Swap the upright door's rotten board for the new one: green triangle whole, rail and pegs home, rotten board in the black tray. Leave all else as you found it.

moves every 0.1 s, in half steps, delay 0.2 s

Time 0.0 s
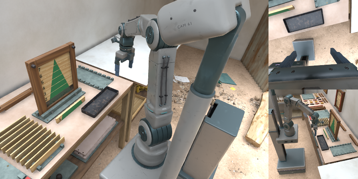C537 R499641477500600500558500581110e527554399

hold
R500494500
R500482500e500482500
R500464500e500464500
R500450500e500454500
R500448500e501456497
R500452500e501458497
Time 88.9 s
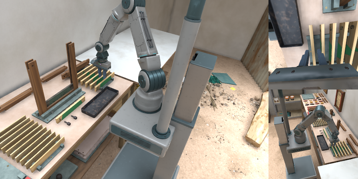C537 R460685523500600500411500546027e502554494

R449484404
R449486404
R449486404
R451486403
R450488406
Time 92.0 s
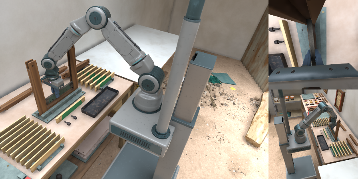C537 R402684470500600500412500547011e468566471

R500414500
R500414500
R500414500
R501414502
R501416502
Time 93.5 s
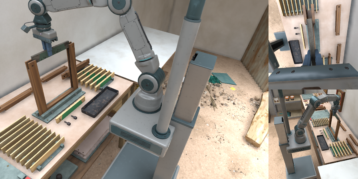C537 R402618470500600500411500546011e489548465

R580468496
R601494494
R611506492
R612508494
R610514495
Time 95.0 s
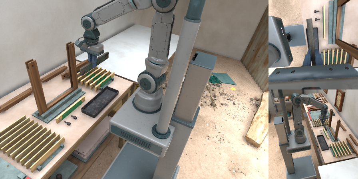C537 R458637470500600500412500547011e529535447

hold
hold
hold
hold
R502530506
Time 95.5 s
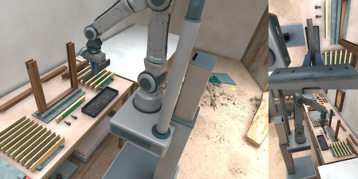C537 R459644471500600500412500547011e527535448

R506562510
R508588514
R509596516
R509602516
R509602516
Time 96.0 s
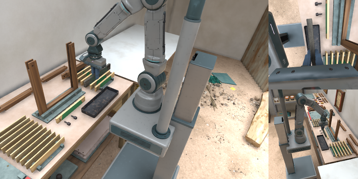C537 R460655473500600500411500547011e520536453

R509602516
R507602512
R506602509
R502596506
R501578504
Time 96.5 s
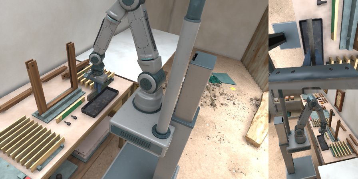C537 R462683477500600500412500547011e498544469

R501558502
R500540500
R500530500
R501516502
hold
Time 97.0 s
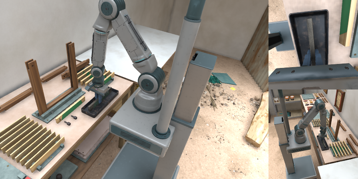C537 R463703478500600500412500547011e477558473

hold
hold
R499500498500500500515
hold
hold
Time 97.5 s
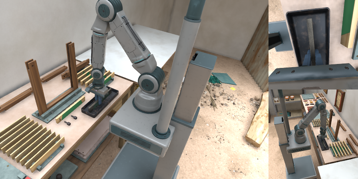C537 R463704478500600500412500547023e477559473

hold
R501494502
R501464502
R499430498
R488406492
R472404483
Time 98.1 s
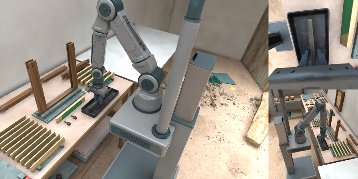C537 R462701478500600500412500547026e479556473

R442430467
R418460451
R401482440e460514469
R400492438e450520471
R401494440e447526476
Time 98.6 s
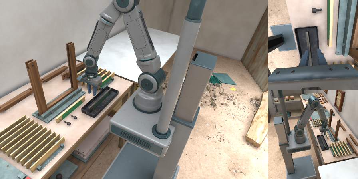C537 R452682472500600500412500547026e494546467

R404494443e451526479
R418494451e458524480
R437496460
R463498478
hold
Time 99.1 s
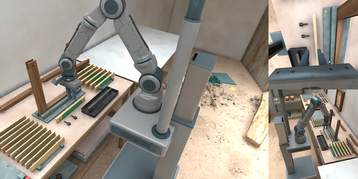C537 R425679456500600500412500547026e479553459

hold
hold
hold
R500532500
R502568499
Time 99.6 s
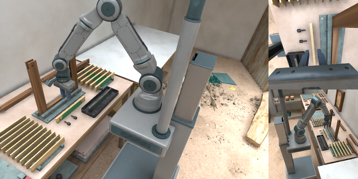C537 R422679454500600500412500547026e478554459

R502592499
R500592500
R502582499
R500566500
R500538500
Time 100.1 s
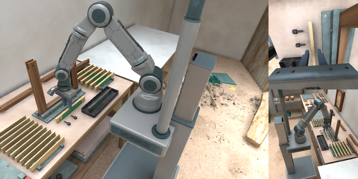C537 R422698454500600500412500547026e465565459

hold
hold
R501498502500500500474
hold
hold
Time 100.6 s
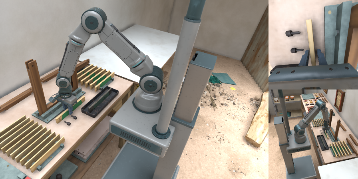C537 R422705454500600500412500547026e462568459

hold
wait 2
R502464499
R502426499
R503398501
R501390502
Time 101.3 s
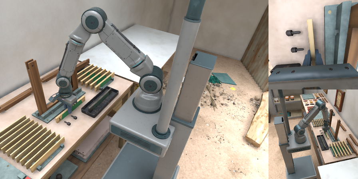C537 R422700454500600500412500547011e467563459

R503384503
R506382504
R506384504
R503384503
R506384504
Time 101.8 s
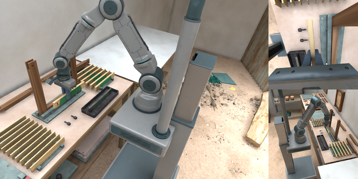C537 R423671455500600500412500547011e487548459

R506384504
R506386504
R506386504
R506386504
R504386505
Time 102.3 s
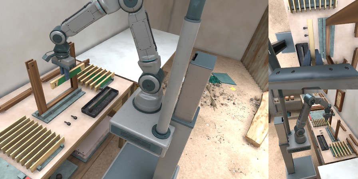C537 R424640456500600500411500547011e504540455

R492388512
R475396519
R444424533
R416456544
R403488549
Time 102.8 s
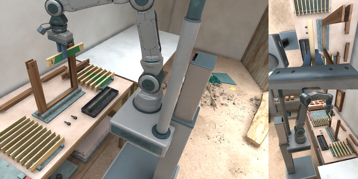C537 R422611459500600500411500546011e507539455

R409512547
R441534530
R471544514
R493538503
R500526500
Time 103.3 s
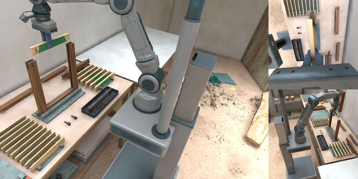C537 R402612469501600500411501546011e489547462

hold
R501504502
hold
hold
R501522502506500498500
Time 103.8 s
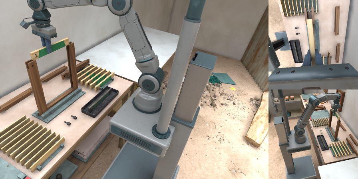C537 R402616469500600500411500546011e489548462

R501544504511500496500
R501548504510500494500
R501536502507500495500
R499522496
R494512491
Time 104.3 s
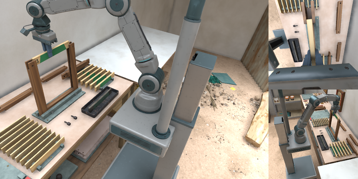C537 R402624470503600506411500546012e486549461

R496512495497500503500
R500520500493500505500
R501542502491500504500
R501560502491500504500
R501578502
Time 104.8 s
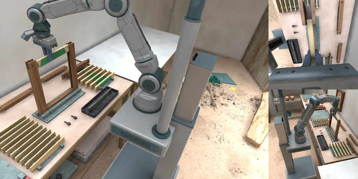C537 R402629469502600504411500546011e486549462

R501584502
R500588500
R500588500
R500590500e467524503
R498590501e464528501
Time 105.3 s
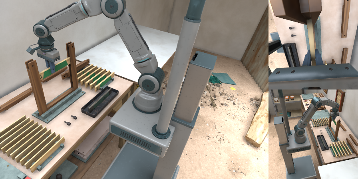C537 R402651469500600500411500546012e479554465

R500588500
R500588500
R501590502
R501586502
R500576500
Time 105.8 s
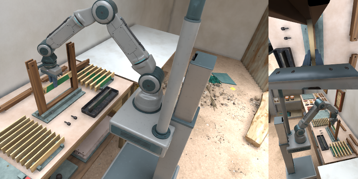C537 R402674469501600500411501546012e470563466

R500564500
R500546500
R500530500
R500514500
hold
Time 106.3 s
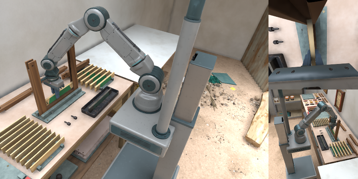C537 R402692470501600500411500546012e463570468

hold
hold
R500500500498500501521
hold
R500500500500500500500
hold
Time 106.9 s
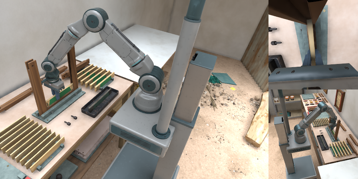C537 R402693470500600500411500546032e463571468

R500480500
R501448502
R509428496
R525430488
R551450486
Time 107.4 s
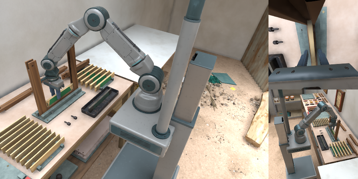C537 R402688470500600500411500546032e465568468

R582474491
R601492510
R602498535
R595500559500500500494
R585500574
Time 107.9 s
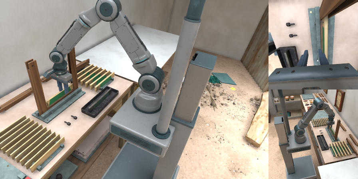C537 R420677469500600500411500546032e482553467

R576498584
R564496591
R556496598499500498500
R551496600
R551498602
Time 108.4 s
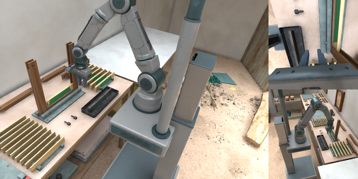C537 R439677487499600500411500546026e492549473

R552498600
R554500599
R556502598
R554504588
R546504572
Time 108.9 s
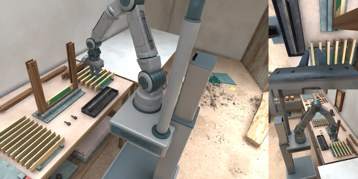C537 R455676516500600500411500546026e503549487

R530502548
R513500523
hold
hold
hold
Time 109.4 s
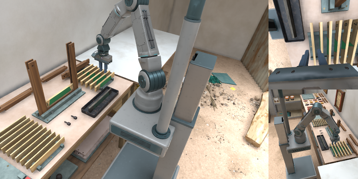C537 R464677529500600500411500546026e506551492

hold
R499534498e479514513
R499570498e462532530
R498592501
R498592501
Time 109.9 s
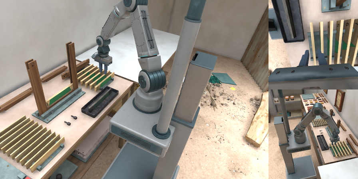C537 R464684529500600500411500546026e502554495

R500582500
R498566501
R500536500
R499512498
hold
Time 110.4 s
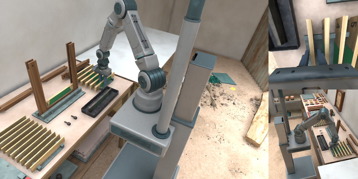C537 R464703529500600500411500546026e493565504

R500500500500500500474
hold
hold
hold
hold
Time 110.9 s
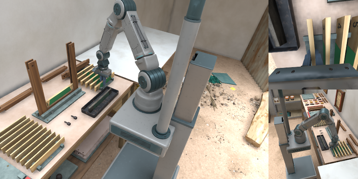C537 R464703529500600500411500546012e493565504

hold
R500462500
R500424500
R500396500
R500388500
R501384502
R500384500
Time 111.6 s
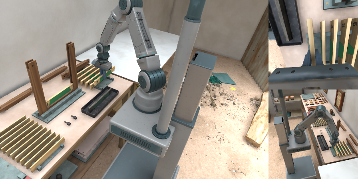C537 R463684529500600500411500546011e503554495

R500384500
R500384500
R500384500
R500386500
R498384501
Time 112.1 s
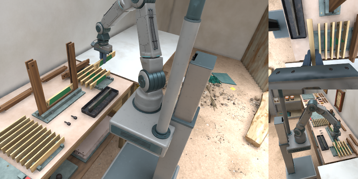C537 R464656529500600500411500546011e513544482

R497384499
R487388490
R475392480
R454404466
R438422453
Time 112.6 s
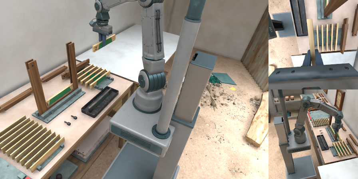C537 R462625527500600500411500546011e520539469

R423446442
R416464434
R410482430
R409492428
R407498429
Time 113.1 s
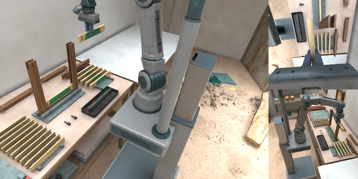C537 R441609512500600500411500546011e515539466

R407498429
R408498427
R413496423
R423498414
R433500408
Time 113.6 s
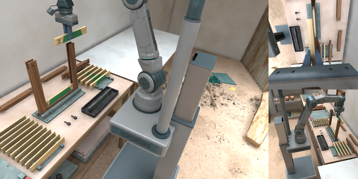C537 R419608495501600499411501546011e504543469

R443504404
R451510410
R471526438
R486540471
R497536493
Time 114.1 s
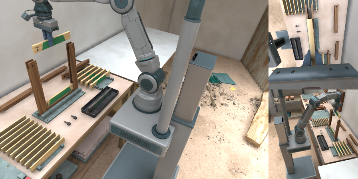C537 R402611470501600500411501546011e490548466

R500524500
hold
R501504502
hold
hold
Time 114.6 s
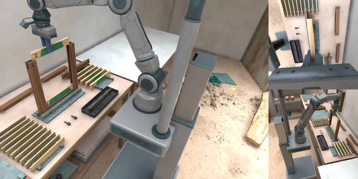C537 R402616469500600499411500546011e489548466

R501522504507500497500
R502542506511500496500
R501548504511500496500
R500536500507500497500
R497522497
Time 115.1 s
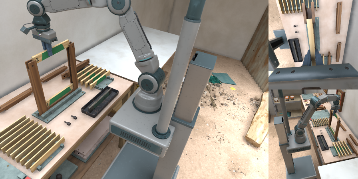C537 R402622470503600504411500546012e488549466

R495512493
R496512495496500501500
R499522498493502503500
R500542500491500506500
R499560503491500506500
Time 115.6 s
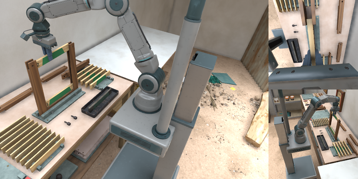C537 R402628469502600504411500546011e486550466

R501574502
R501584502
R500588500
R500590500
R500588500
